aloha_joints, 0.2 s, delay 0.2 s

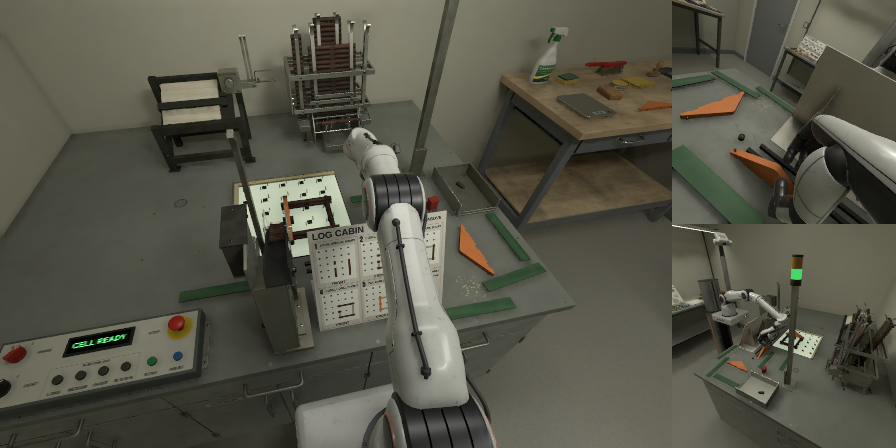R joints 8 68 46 -62 124 125, 666 -186 873, 2 -18 -98, -98 -18 1, 14, tips 24 42 154, 25 92 157, 9 62 105, -14 57 94, -31 55 84. Torso joints 575. Base. Head -12 47. Camera 21 139 1642, 67 -14 -73, -21 -98 0
[0.131, 1.191, 0.806, -1.088, 2.161, 2.179, 0.10, 0.024, 0.042, 0.154, 0.025, 0.092, 0.157, 0.009, 0.062, 0.105, -0.014, 0.057, 0.094, -0.031, 0.055, 0.084, 0.575, 0.000, 0.000, 0.000, -0.208, 0.821]

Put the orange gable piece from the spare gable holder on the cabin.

[0.168, 1.235, 0.747, -1.068, 2.217, 2.280, 0.10, 0.024, 0.042, 0.154, 0.025, 0.091, 0.157, 0.009, 0.062, 0.105, -0.014, 0.057, 0.094, -0.030, 0.055, 0.084, 0.575, 0.000, 0.000, 0.000, -0.205, 0.819]
